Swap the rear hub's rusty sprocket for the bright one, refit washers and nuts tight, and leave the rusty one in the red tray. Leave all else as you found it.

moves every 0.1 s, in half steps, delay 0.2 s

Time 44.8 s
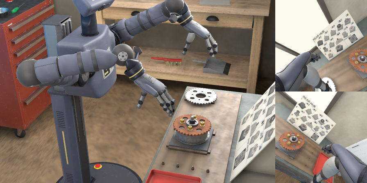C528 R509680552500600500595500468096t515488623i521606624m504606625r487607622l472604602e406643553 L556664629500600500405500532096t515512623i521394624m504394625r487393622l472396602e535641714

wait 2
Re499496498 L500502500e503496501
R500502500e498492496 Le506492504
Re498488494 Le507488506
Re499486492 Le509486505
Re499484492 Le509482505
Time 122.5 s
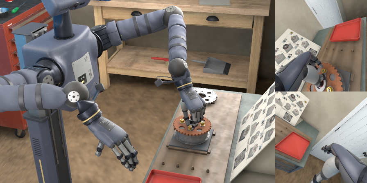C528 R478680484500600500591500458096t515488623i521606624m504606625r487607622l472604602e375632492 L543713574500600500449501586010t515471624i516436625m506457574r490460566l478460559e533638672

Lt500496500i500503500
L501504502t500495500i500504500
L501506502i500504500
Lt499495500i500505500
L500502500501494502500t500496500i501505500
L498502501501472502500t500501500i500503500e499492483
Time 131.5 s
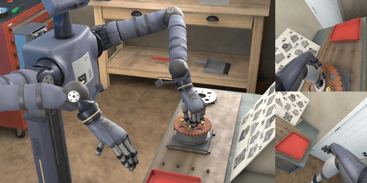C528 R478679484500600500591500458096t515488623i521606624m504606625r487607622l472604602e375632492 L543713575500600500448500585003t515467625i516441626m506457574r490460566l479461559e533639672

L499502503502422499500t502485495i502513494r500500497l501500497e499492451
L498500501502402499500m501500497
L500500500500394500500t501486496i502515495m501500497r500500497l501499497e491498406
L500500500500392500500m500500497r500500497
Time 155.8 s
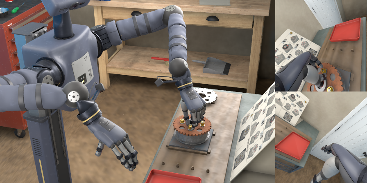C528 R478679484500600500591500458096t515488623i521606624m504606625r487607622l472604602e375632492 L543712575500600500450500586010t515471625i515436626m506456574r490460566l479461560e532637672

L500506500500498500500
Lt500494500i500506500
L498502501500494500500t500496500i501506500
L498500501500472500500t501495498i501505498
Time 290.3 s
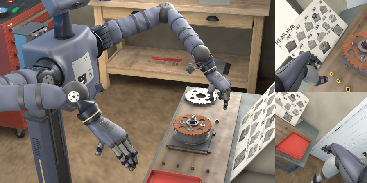C528 R478679484500600500591500458096t515488623i521606624m504606625r487607622l472604602e375632492 L576714613501600501425500566053t515499626i514404627m507457574r490460566l478461560e527642700

hold
hold
hold
L500498500t500488502i500508502
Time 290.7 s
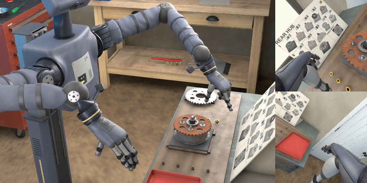C528 R478679484500600500591500458096t515488623i521606624m504606625r487607622l472604602e375632492 L576714613501600501425500566072t515512623i515394624m507457574r490460566l478461560e527642700

L500494500t500484500i500511501
L500490500t500485499i500512501
L500484500t500490494i500508499
L497480499t501490487i500510489
L492476497500498500500t501490484i500512484
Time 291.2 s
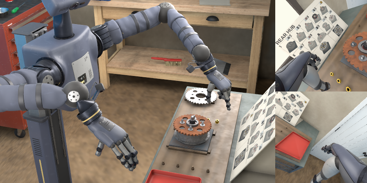C528 R478679484500600500591500458096t515488623i521606624m504606625r487607622l472604602e375632492 L576713613501600501425500566049t515496623i515408626m507457574r490460566l478461560e527642700

L485478491500496500500t501490488i501511484
L481482486500494500500t501488494i501510491
L474486480500494500500t500494499i500502499
L466492477500494500500t500498499i501504499r500500499l501500499
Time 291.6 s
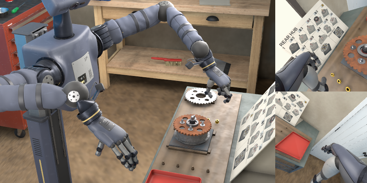C528 R478679484500600500591500458096t515488623i521606624m504606625r487607622l472604602e375632492 L574708612501600500423500564026t516481607i516424608m507457574r490460566l478461560e526640700

L460498473500490500500i501504499r500500501l501500500e505486481
L457500470500488500500t500499500i501506499e506484474
L454500468500488500500t500498500r500500501
L452500468500488500500t501497500
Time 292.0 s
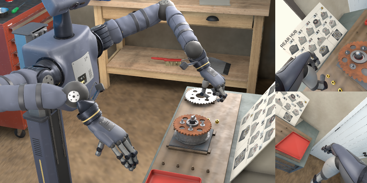C528 R478679484500600500591500458096t515488623i521606624m504606625r487607622l472604602e375632492 L567707607501600500420501560021t516479606i517428608m507457574r490460566l479461559e527637696

L454500468500488500500t500498499i500502499r500500499l500500499
L457502470500488500500i500499500l499500500
L461504475501490502500i500499500l499500500
L467508479501492502500l500500501
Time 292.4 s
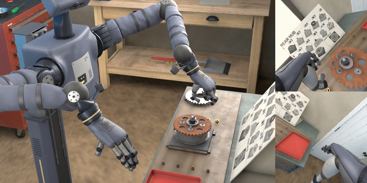C528 R478679484500600500591500458096t515488623i521606624m504606625r487607622l472604602e375632492 L556707599501600500414501551017t517476606i517431607m507457574r490460566l479461559e529636689

L475514482500494500500l501500500e505496472
L482520488500494500500t501500501
L489524494500496500500
L494526496500496500500
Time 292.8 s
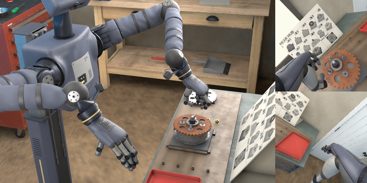C528 R478679484500600500591500458096t515488623i521606624m504606625r487607622l472604602e375632492 L550710595501600500411501546017t517476606i517430608m507457574r490460566l479461560e530635683

L497522499
L500518500
L501510502
L500506500
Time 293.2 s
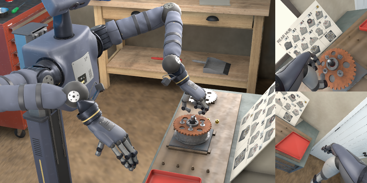C528 R478679484500600500591500458096t515488623i521606624m504606625r487607622l472604602e375632492 L549714594501600500411500545017t517476607i517430608m507457574r490460566l479461560e531638682

hold
hold
hold
hold
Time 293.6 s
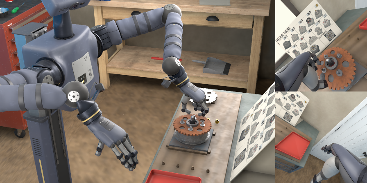C528 R478679484500600500591500458096t515488623i521606624m504606625r487607622l472604602e375632492 L549715594501600500411501545017t517476607i517430608m507457574r490460566l479461560e532638681

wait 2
L500504500
L500510500
L500518500
L500520500
L500518500
L500514500
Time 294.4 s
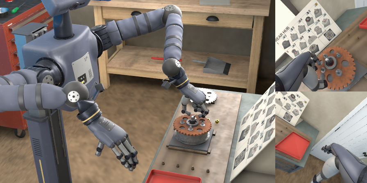C528 R478679484500600500591500458096t515488623i521606624m504606625r487607622l472604602e375632492 L549719594501600501411500545017t517476607i517430608m507457574r490460566l479461560e532640681

hold
hold
hold
Lt500496500i500504501
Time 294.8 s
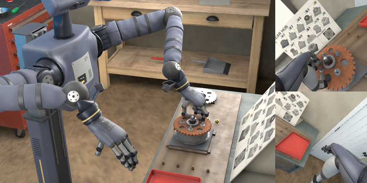C528 R478679484500600500591500458096t515488623i521606624m504606625r487607622l472604602e375632492 L549720594501600500411501545017t517476606i517430607m507457574r490460566l479461560e532641681

Lt500495500
Li500504500
Li500505500
hold
Lt500498501i500504501
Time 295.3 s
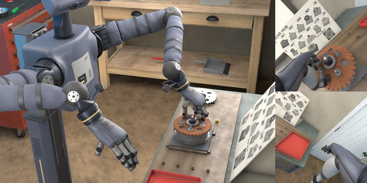C528 R478679484500600500591500458096t515488623i521606624m504606625r487607622l472604602e375632492 L549720594501600500411501545010t517471606i518435607m507457574r490460566l479461560e532641681

Li500504501
Lt500497501i500504501
Lt500497500i500505500
Lt500500499i500501499
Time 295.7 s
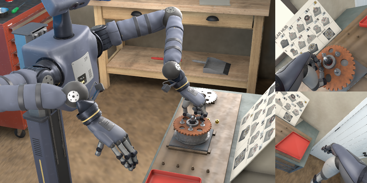C528 R478679484500600500591500458096t515488623i521606624m504606625r487607622l472604602e375632492 L549720594501600500411501545007t517469607i518439608m507457574r490460566l479461560e532641681

Lt501497498i501504498m500500499r500499499l500500499
Lt501494496i501506496m500500497r500500497l500500497
Lt501492497i501507497
Lt500493497m500500497r500500497
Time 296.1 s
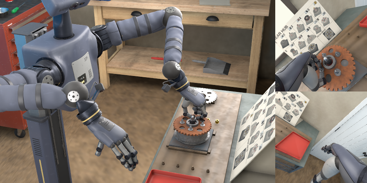C528 R478679484500600500591500458096t515488623i521606624m504606625r487607622l472604602e375632492 L549720594501600500411501545006t518469606i518440607m507457573r490460564l479461558e532641681

Lm500500497r500500497l501499498
Lm500500497l501499498
Lm500500497r500500497l501499498
Lm500500497l500500498
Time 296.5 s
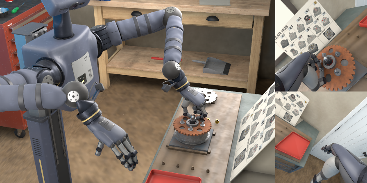C528 R478679484500600500591500458096t515488623i521606624m504606625r487607622l472604602e375632492 L549720594501600500411501545005t518468607i518439608m507457569r490460561l479460555e532641681

L500502500m500500497r500499497l500500498
L500500500
L500494500m500499497l500499498e498488501
L498488501
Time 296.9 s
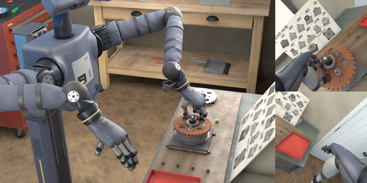C528 R478679484500600500591500458096t515488623i521606624m504606625r487607622l472604602e375632492 L549720594501600500411501545005t518468607i518440608m507457565r490459558l479460553e532641681

L498482501t500495497r499499499
L498478501t499498498i501505498m500499499l500499499
L500468500i501504498m500499500r499498499
L502460504m500500501r500499500l500500501
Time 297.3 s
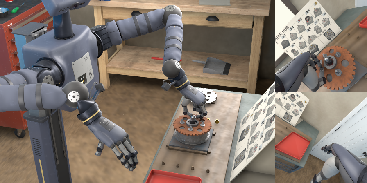C528 R478679484500600500591500458096t515488623i521606624m504606625r487607622l472604602e375632492 L549716594501600500411501545006t518468607i518439608m507455563r490458557l478459552e532639681

L504458520
L508462540m500501502r500500501
L515480561e481492567
L520502578e476504577
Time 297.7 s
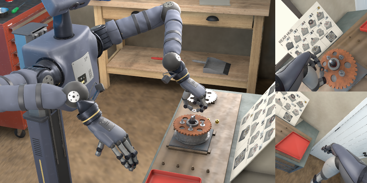C528 R478680484500600500591500458096t515488623i521606624m504606625r487607622l472604602e375632492 L550709597501600500411501545006t518468606i518439608m507455564r490458557l478459552e529635687

L521526586e474522583
L522544588e472534583
L522556584e473550574
L520562578e471558571
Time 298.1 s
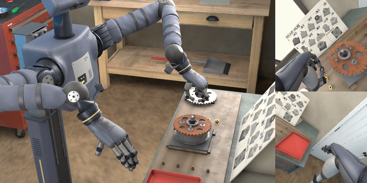C528 R478679484500600500591500458096t515488623i521606624m504606625r487607622l472604602e375633492 L554711614501600500411501545006t518468606i518439608m507456565r490458557l478459553e524639705

L518564573
L516562563
L511562545i501505497e481544532
L508562529t500499499e491538515
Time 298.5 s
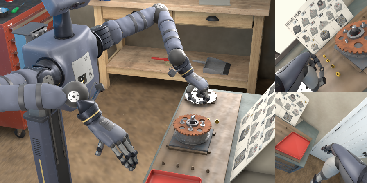C528 R478679484500600500591500458096t515488623i521606624m504606625r487607622l472604602e375632492 L558724631501600500411500545006t518468606i518439608m507456565r490458557l478459553e518650717

L504552516
L502536504t499499499
L500520500i500504498
L500510500
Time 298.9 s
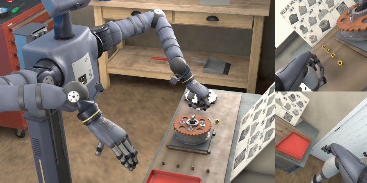C528 R478679484500600500591500458096t515488623i521606624m504606625r487607622l472604602e375633493 L559737636501600500411500545006t518469607i518440608m507456565r490458557l478459553e517656719

hold
hold
hold
Lt500499499i501502499
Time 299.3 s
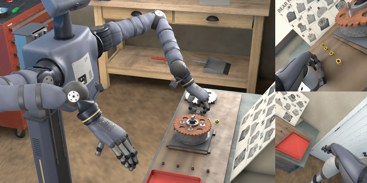C528 R478679484500600500591500458096t515488623i521606624m504606625r487607622l472604602e375633493 L559738636501600500411501545006t517469607i518440608m507456565r490458557l478459553e517656718

Lt501500500i500501500
Lt500502500i500498500
Lt499503501i499497500
L500496500t499505500i499494500
L500488500t499506500i499492500m500501504r500500503l500500502
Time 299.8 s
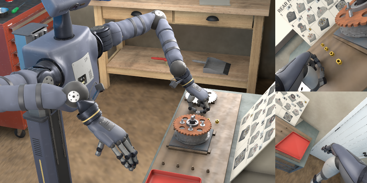C528 R478679484500600500591500458096t515488623i521606624m504606625r487607622l472604602e375633493 L559738636501600500411501545009t517471607i518438608m507456565r490458557l478459553e517656718

L499474498m500500506r500500504l501503503
L498458494500502500500m500500506r500500504l501502504
L494442481500504500500m500500505r500503504l500500503
L490434465500506500500t500500499r500502504l500500503
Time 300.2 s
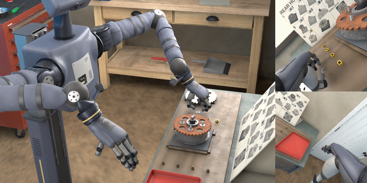C528 R478679484500600500591500458096t515488623i521606624m504606625r487607622l472604602e375633493 L559731635501600500411501545018t517476607i517431608m507456571r490458562l479461556e516655720

L486432445500510500500m499500502e518466475
L483434429501512502500r500500502e529462455
L479434420501512502500m500500501l501500501e532460443
L477440414500514500500r500500501
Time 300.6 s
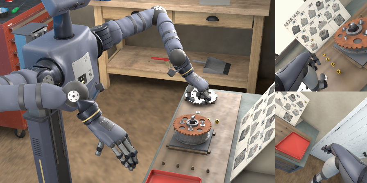C528 R478679484500600500591500458096t515488623i521606624m504606625r487607622l472604602e375632492 L556718625501600500414501551018t517476606i517430608m506457574r490460565l478461558e520648714

L476450408500514500500
L474466402500514500500
L472482399500514500500e532476411
L473494396500514500500e527480406
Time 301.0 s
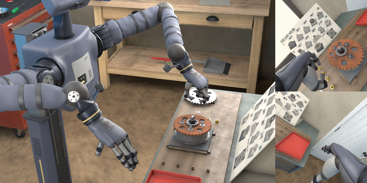C528 R478679484500600500591500458096t515488623i521606624m504606625r487607622l472604602e375632492 L551707605501600500420500560018t517476606i517430608m506457574r490460566l479461559e527642699

L474498398500512500500e523492406
L474502407498510501500e516498415
L480512426498508501500
L486524445499506498500
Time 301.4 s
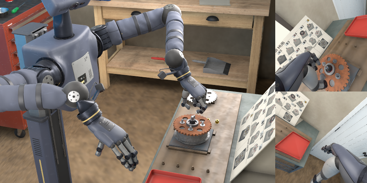C528 R478680484500600500591500458096t515488623i521606624m504606625r487607622l472604602e375632492 L546707583500600501426500567018t517476606i517430608m506457574r490460566l479461559e532639678

L493534468499504498500
L497534488
L500524500498502501500
L501514502
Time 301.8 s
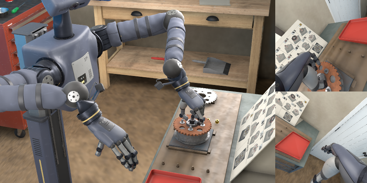C528 R478680484500600500591500458096t515488623i521606624m504606625r487607622l472604602e375632492 L544713575501600501428500569018t517476606i517430608m506457574r490460566l479461559e534643670

hold
hold
hold
hold
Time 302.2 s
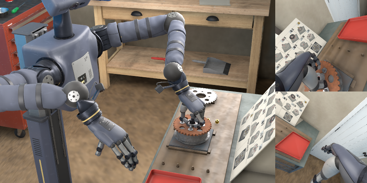C528 R478679484500600500591500458096t515488623i521606624m504606625r487607622l472604602e375632492 L544715575500600500428500570018t517476606i517430608m506457574r490460566l479461559e534644670

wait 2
L498504501
L497510499
L497518499
L500522500
L500520500e501506491
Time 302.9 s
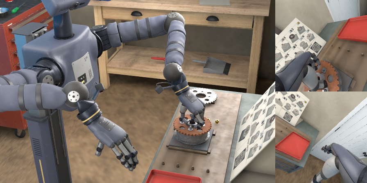C528 R478679484500600500591500458096t515488623i521606624m504606625r487607622l472604602e375632492 L543717575501600500428500570018t517476606i517430608m506457574r490460566l479461559e534645670

L500512500
L500506500
L498504501
hold
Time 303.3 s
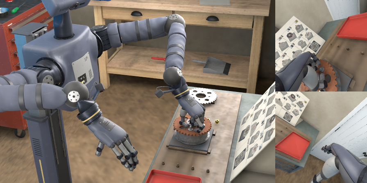C528 R478679484500600500591500458096t515488623i521606624m504606625r487607622l472604602e375632492 L544720575501600500428501570017t517476606i517431607m506457574r490460566l479461559e534646669

hold
Lt500496501i500503501
Li501504501
hold
Lt501497500i501505500
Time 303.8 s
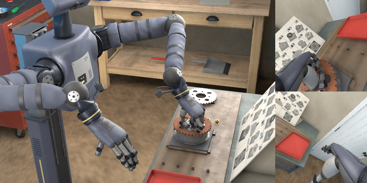C528 R478679484500600500591500458096t515488623i521606624m504606625r487607622l472604602e375632492 L543720575501600500428501570014t517474606i517433607m506457574r490460566l479461559e534646669

Li500505500
Lt501498500
Lt500497500i500504501
Lt500497500i500504501
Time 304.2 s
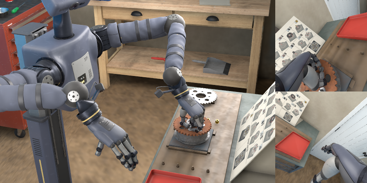C528 R478679484500600500591500458096t515488623i521606624m504606625r487607622l472604602e375632492 L543720575501600500428501570009t517471606i518438607m507457574r490460566l479461559e534646669

Lt500496500i500504500
Lt500500499i500501500
Lt501497498i501503498m500500499r500500499l500500499
Lt501494497i501506497m500500497r500500497l500500497
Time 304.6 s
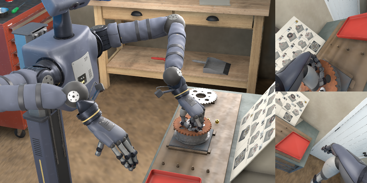C528 R478679484500600500591500458096t515488623i521606624m504606625r487607622l472604602e375632492 L543720575501600500428501570006t517470607i518440608m507457574r490460566l479461559e534646669

Lt501492497i501507497
Lm500500497r500500497
Lm500500497r500500497l501499498
Lt501494496m500500497l501499498
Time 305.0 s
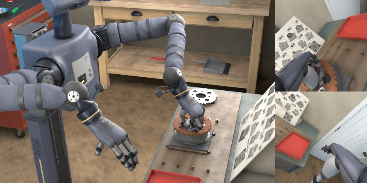C528 R478679484500600500591500458096t515488623i521606624m504606625r487607622l472604602e375632492 L543720575501600500428501570006t518469607i518439608m507457571r490460562l479461556e534646669

Lm500500497r500500497l501499498
Lm500500497r500499497l500500498
L500502500
L500500500m500500497r500499497l500500498
